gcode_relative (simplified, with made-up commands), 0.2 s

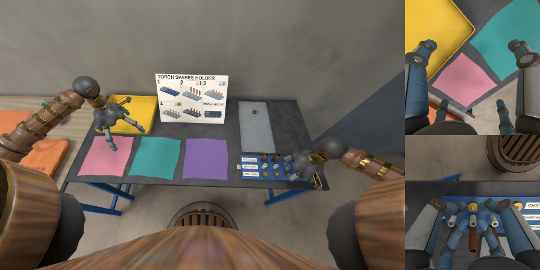R 363 -454 66, 0 0 -100, 71 71 0, 39, tips 0 -30 178, 29 0 178, 0 29 178, -29 0 178. L 528 441 168, 0 0 -100, 0 -100 0, 195, tips 0 110 179, 110 0 179, 0 -110 179, -110 0 179. Base. Camera 102 2 848, 51 2 -86, 3 -100 0

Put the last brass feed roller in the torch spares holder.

T1 G91 G1 X1.2 Y0.4 Z23.8 A0.0 B0.0 C0.0 S45.1
